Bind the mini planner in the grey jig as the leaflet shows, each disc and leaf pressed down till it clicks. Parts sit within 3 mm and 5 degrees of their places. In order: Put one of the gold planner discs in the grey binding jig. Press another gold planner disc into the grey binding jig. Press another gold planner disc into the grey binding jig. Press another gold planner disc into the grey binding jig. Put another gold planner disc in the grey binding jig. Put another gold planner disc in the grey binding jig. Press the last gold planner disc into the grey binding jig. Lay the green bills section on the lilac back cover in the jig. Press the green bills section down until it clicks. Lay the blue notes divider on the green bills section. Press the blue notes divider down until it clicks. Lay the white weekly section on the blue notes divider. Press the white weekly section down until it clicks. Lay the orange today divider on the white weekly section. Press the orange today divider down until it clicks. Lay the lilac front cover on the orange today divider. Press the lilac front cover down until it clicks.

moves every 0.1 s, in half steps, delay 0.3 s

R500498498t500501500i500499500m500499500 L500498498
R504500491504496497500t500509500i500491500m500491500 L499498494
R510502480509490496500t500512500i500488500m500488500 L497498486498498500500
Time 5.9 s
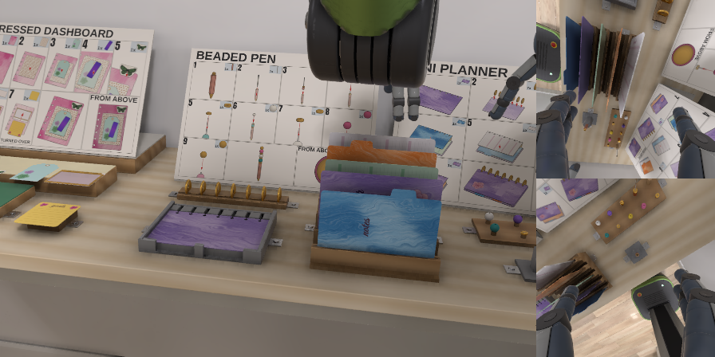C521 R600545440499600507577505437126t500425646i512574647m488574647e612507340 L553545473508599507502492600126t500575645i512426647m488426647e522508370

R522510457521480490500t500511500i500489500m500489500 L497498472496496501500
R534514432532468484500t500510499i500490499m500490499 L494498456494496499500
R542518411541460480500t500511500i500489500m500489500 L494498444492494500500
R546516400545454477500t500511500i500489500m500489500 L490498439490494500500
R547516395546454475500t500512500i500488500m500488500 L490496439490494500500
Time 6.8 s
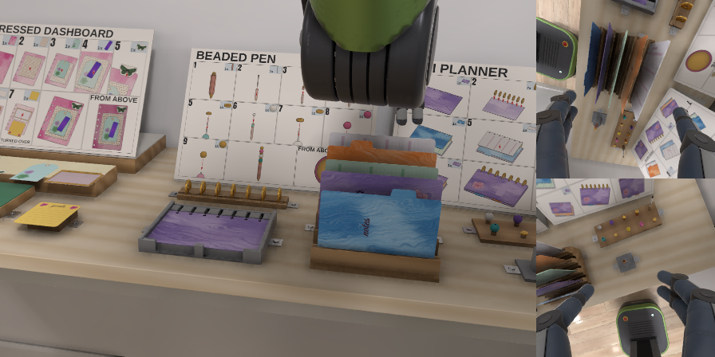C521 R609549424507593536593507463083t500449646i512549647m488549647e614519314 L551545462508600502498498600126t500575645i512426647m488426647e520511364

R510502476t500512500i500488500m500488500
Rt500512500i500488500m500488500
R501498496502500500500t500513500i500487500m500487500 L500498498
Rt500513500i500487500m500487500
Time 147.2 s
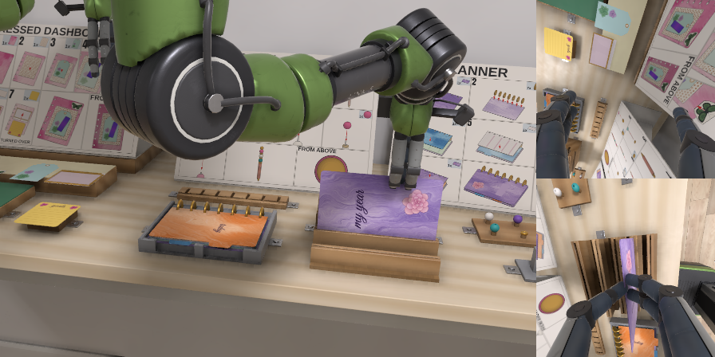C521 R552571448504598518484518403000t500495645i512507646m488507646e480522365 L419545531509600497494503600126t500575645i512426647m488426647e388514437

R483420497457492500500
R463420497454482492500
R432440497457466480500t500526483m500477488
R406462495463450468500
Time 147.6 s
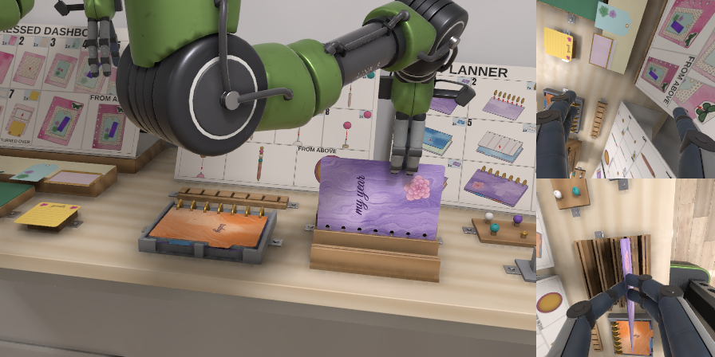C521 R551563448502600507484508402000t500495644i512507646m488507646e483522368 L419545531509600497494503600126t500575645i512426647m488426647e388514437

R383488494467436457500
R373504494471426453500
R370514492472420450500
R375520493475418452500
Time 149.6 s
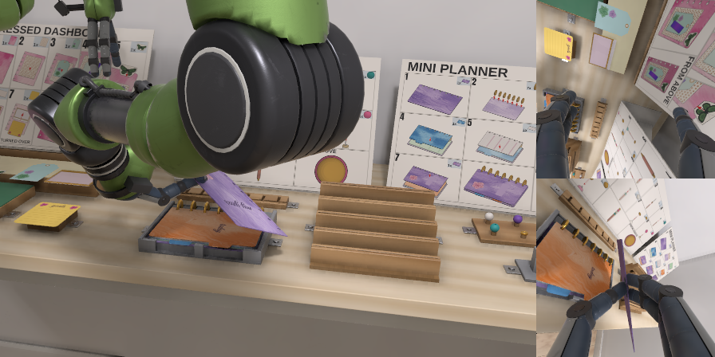C521 R470573445563532570542410503000t500495644i512507646m488507646e500518345 L419545531509600497494503600126t500575645i512426647m488426647e388513437

R503542493500432465500
R503532493501448473500
R501518496501468486500
R499508496
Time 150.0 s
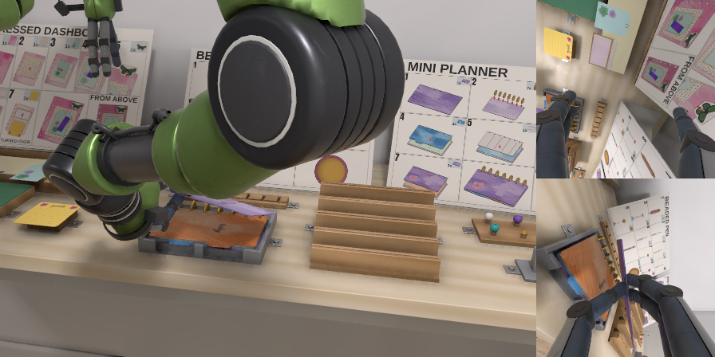C521 R466580445532521592515403517000t500495644i512507646m488507646e506516342 L419545531509600497494503600126t500575645i512426647m488426647e388513437

hold
Rt500525485i500476486m500476486
hold
hold
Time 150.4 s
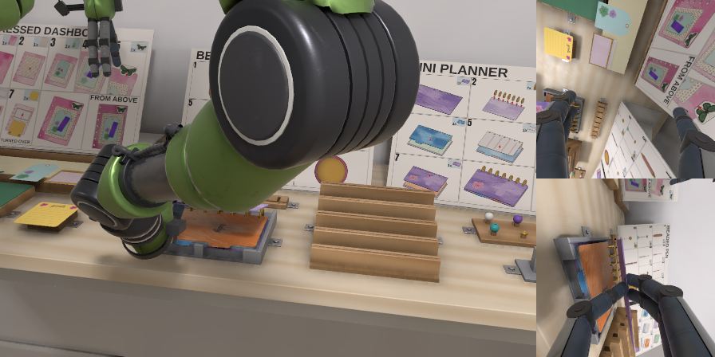C521 R466584444516518597503402518000t500495644i512507646m488507646e506514336 L419545531509600497494503600126t500575645i512426647m488426647e388513437

hold
R500504500
R501512504498500500500
R501522508496502503500
R502530512493502505500
R503530514
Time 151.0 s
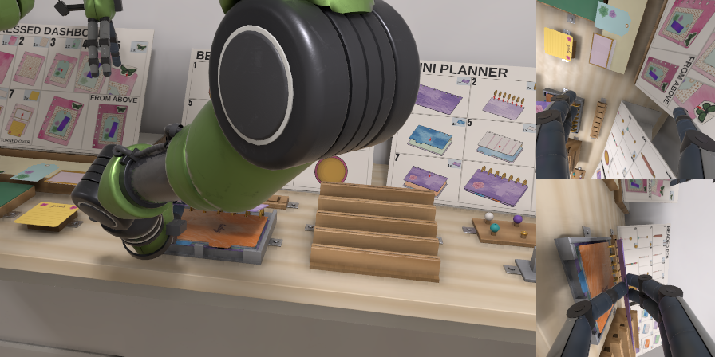C521 R466584444516518597503402518000t500495644i512507646m488507646e506514336 L419545531509600497494503600126t500575645i512426647m488426647e388513437

R501524518495500505500
R503516518
R502506520
R503502518
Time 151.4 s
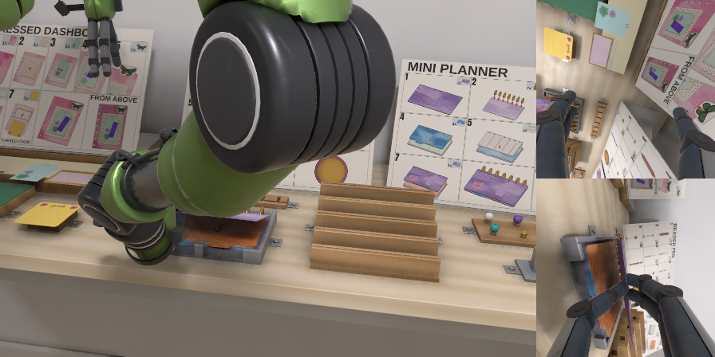C521 R467589447516522596505402521000t500495644i512507646m488507646e503515337 L419545531509600497494503600126t500575645i512426647m488426647e388513437

R503500514
hold
hold
hold
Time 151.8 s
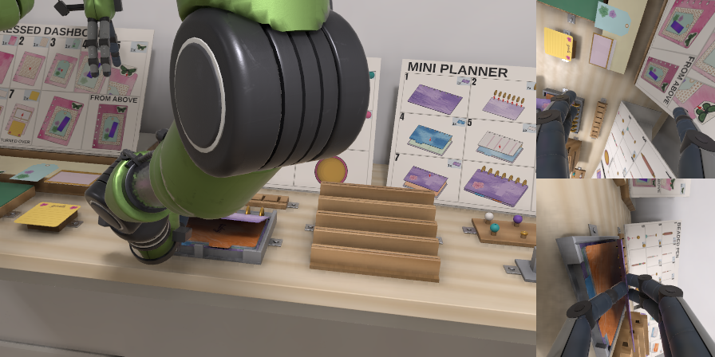C521 R467590450516523596506403522000t500495644i512507646m488507646e499516337 L419545531509600497494503600126t500575645i512426647m488426647e388513437

R500502498492500500500t500522487i500477487m500478487
R500506498484500499500t500517491i500482490m500482490
R502512498467500500500t500511495i500486493m500486493
R502518498452500503500t500508498i500489495m500489495
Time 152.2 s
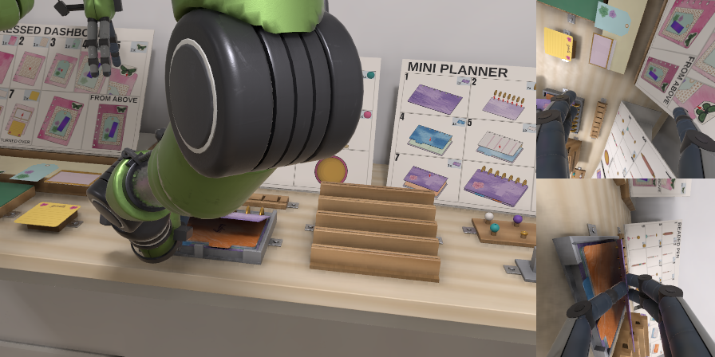C521 R467590451516523596506403522000t500495644i512507646m488507646e498516337 L419545531509600497494503600126t500575645i512426647m488426647e388513437

R502516500442500507500t500507498i500491496m500491496
R501512504439500510500t500506498i500492497m500492497
R501506506439500510500i500494497m500494497
R501500508437500512500t500507497i500495498m500496498
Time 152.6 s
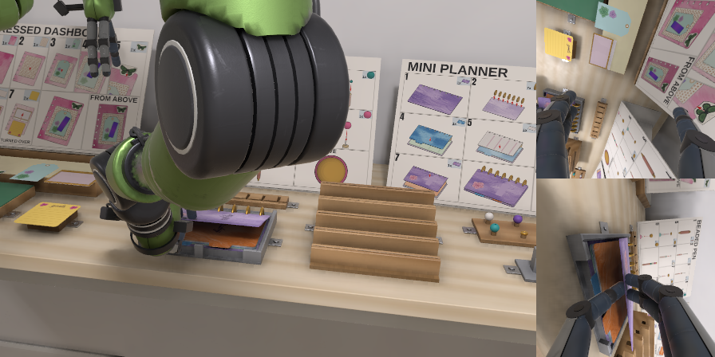C521 R468592450516540590507408540000t500493646i512506646m488507646e497516337 L419545531509600497494503600126t500575645i512426647m488426647e388513437

R502496510437500512500t500507497i500496499
R502494512437500512500t500506497i500498499m500498499
R502494510443500509500t500504499i500499500m500499500
R501494508451500507500t500503499i500501500m500501500
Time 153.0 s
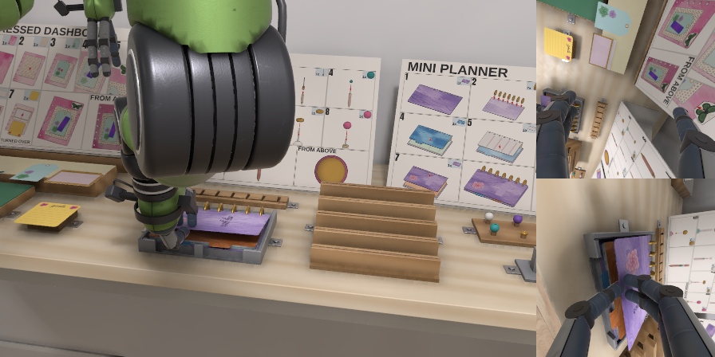C521 R468594450513569572511427568000t500490647i512506645m488506645e489519342 L419545531509600497494503600126t500575645i512426647m488426647e389513437

R501496504464500505500t500503499i500503501m500503501
R500498498478500504500t500502498i500504501m500504501
R499500494t500501497i500506501m500506501
R498500490t500494497i500515502m500515502
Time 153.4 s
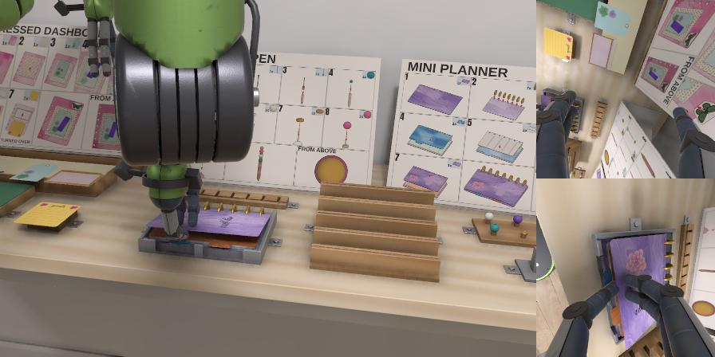C521 R468594451509587548514451586005t500484649i512506645m488506644e483521354 L419545531509600497494503600126t500575645i512426647m488426647e389513437

R498500490t500494496i500516501m500516501
R498498490i500512501m500510501
R498492490t500499499i500503500m500502500
R498484490500504500500t500503501i500496501m500496501
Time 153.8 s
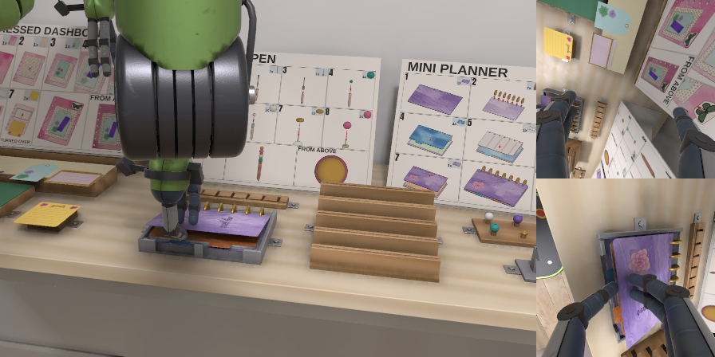C521 R467594450507590542515457589017t500481646i512515646m488515646e482522358 L419545531509600497494503600126t500575645i512426647m488426647e388514437

R501478496503516506500t500502501i500496500
R507476503508530511500t500503501i500495500m500496500
R512484512514552520500t500505500i500494500m500495500
R516492521519570527500t500503500i500498500m500499500
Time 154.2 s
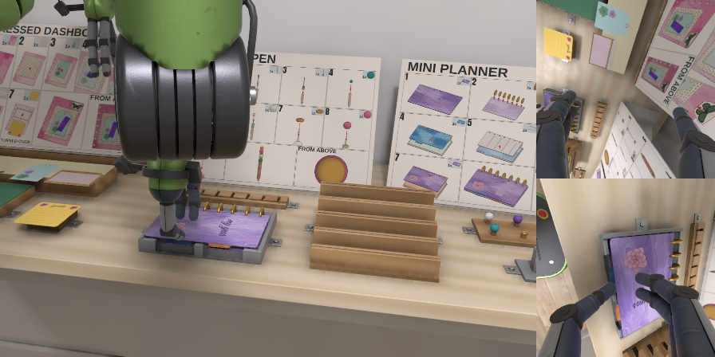C521 R467592449508590542516457589024t500479645i512520647m488520647e483522357 L419545531509600497494503600126t500575645i512426647m488426647e388514437

R517500527520584531500t500504499i500497499m500496499
R518504529522588532500t500502500i500498500m500498500
R518506531523590534500t500503499i500497499m500497499
R520506531525590534500t500503499i500497499m500497499
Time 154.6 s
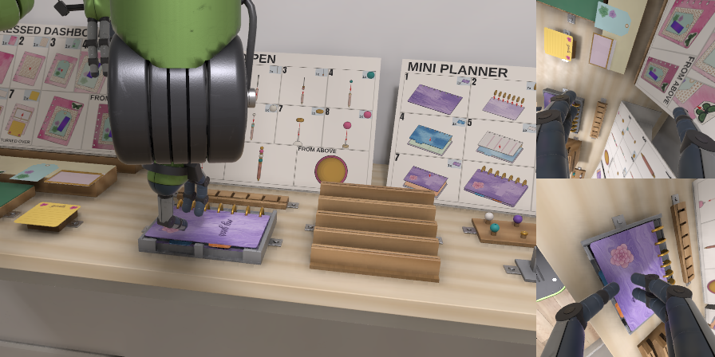C521 R469590451511588546545454577015t500483645i512516647m488516647e483522354 L419545531509600497494503600126t500575645i512426647m488426647e388514437

R520506529524588532500t500500501i500500501m500500501
R520506529524586532500t500499501i500501501m500501501
R518504529522584530500
R518504529522580530500
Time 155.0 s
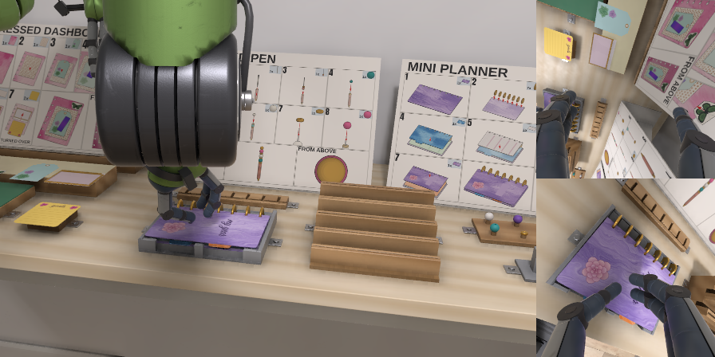C521 R472591457519585549583459537009t500486645i512513646m488513646e482521351 L419545531509600497494503600126t500575645i512426647m488426647e388514437

R513504524519566525500
R509502517516550519500
R505500507510530510500
R502500502
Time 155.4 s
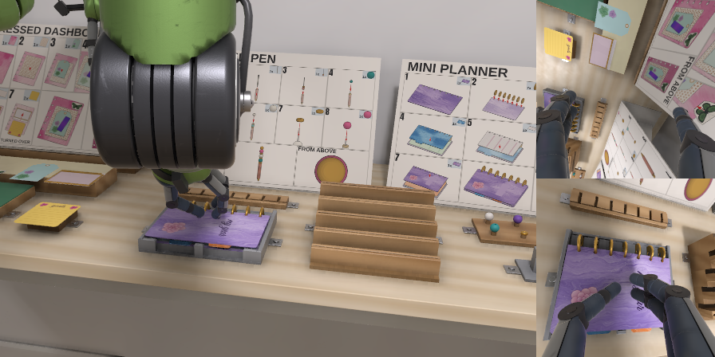C521 R476592462528583548596473490011t500485646i512514647m488514647e482521349 L419545531509600497494503600126t500575645i512426647m488426647e388514437

hold
hold
hold
hold
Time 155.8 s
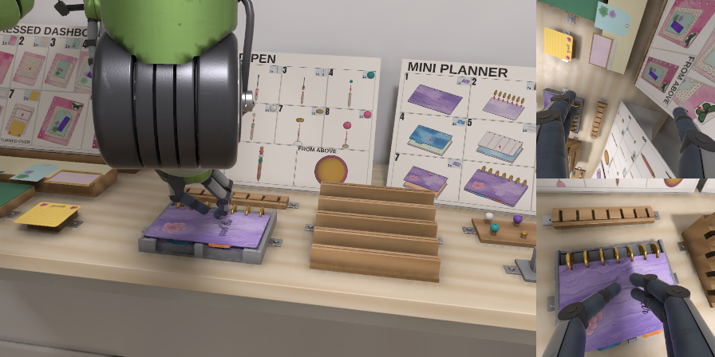C521 R477592463531582547594480472011t500485646i512514647m488514647e482521349 L419545531509600497494503600126t500575645i512426647m488426647e388514437

hold
R500504500
R500512500
R500524502
R502530502
R502530502
R502528500
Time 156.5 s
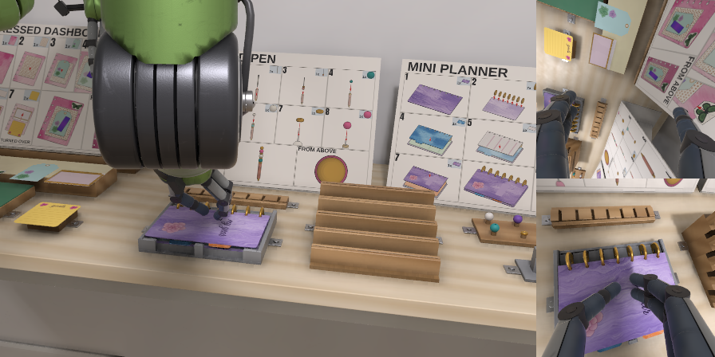C521 R477593464531582547594480472011t500485646i512514647m488514647e482521349 L419545531509600497494503600126t500575645i512426647m488426647e388514437

hold
Rt500498501
Rm500498501
Rt500497501
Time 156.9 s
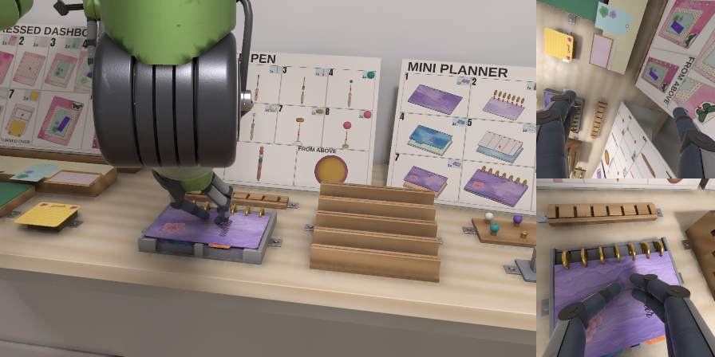C521 R477596464532582548594480472011t500486645i512514647m488515646e482521350 L419545531509600497494503600126t500575645i512426647m488426647e388513437

R504524499498500502500t500496502m500497501
hold
Rm500496501
Rt500495502
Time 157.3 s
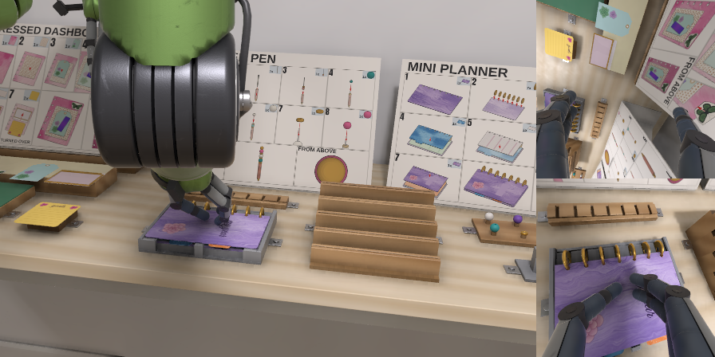C521 R477596464532582548594480472011t500487644i512514647m488516646e482521351 L419545531509600497494503600126t500575645i512426647m488426647e389513437

R504520499
R504510499m500495502
R504492499t500494503
R504466499
R509440496501498504500t500486501i500509500m500507501
R516412489503494507500t500481499i500517500m500518500
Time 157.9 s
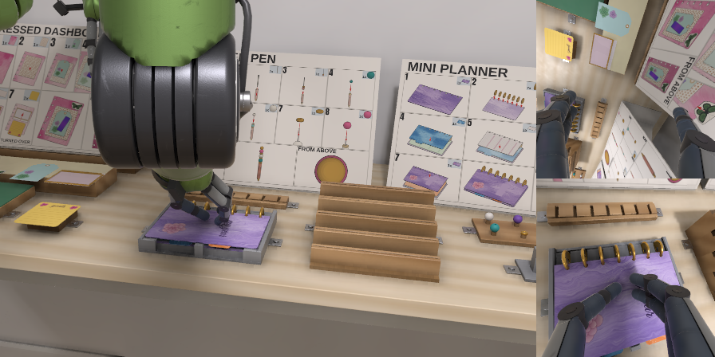C521 R477595464532582547594480472011t500486645i512514647m488514647e482521351 L419545531509600497494503600126t500575645i512426647m488426647e389513437

R526400477507492513500t500479498i500524500m500525499
R535394469509488517500t500478499i500527500m500529499
R542394466510486519500t500476500i500528500m500530499
R546392465510486521500t500474500i500529500m500530499
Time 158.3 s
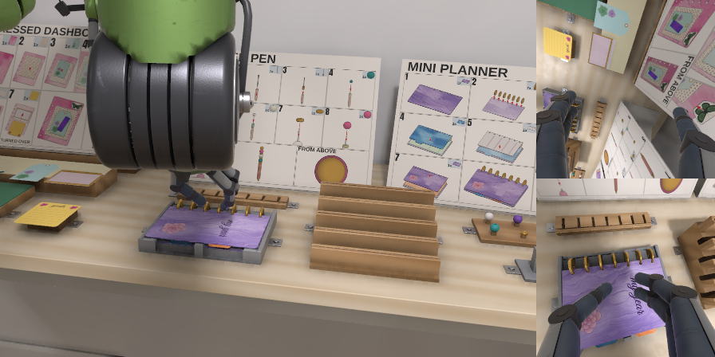C521 R479586464528583548595483473037t500469647i512524647m488522648e482521348 L419545532509600497494503600126t500575645i512426647m488426647e389514437

R543404469508488519500t500473499i500526499m500528499
R534424475507490515500t500483500i500516500m500517500
R521452484t500489499i500511499m500511499
R510474490503496504500
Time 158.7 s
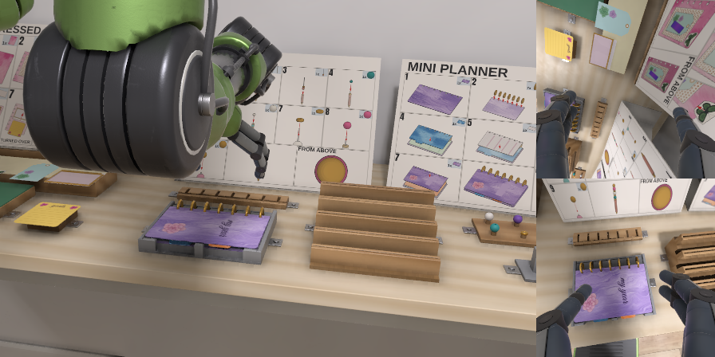C521 R485569458516583554598495480101t500440647i512559648m488558648e476519341 L419545531509600497494503600126t500575645i512426647m488426647e388514437

hold
hold
hold
hold
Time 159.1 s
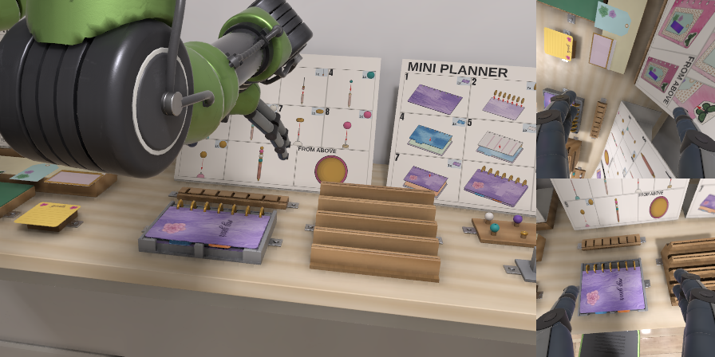C521 R489561456509582557599500484126t500425645i512573647m488573647e472518340 L419545531509600497494503600126t500575645i512426647m488426647e388513437

hold
hold
hold
hold
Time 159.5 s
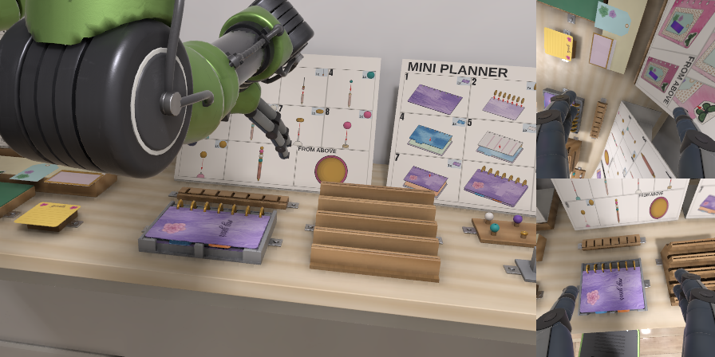C521 R489561456509582557599500484126t500424645i512574647m488573647e471518340 L419545531509600497494503600126t500575645i512426647m488426647e388513437

hold
hold
hold
hold
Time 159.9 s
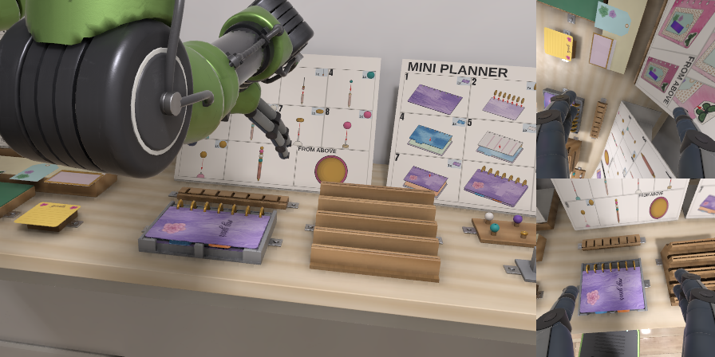C521 R489561456509582557599500484126t500424645i512574647m488573647e472518340 L419545531509600497494503600126t500575645i512426647m488426647e388513437

done
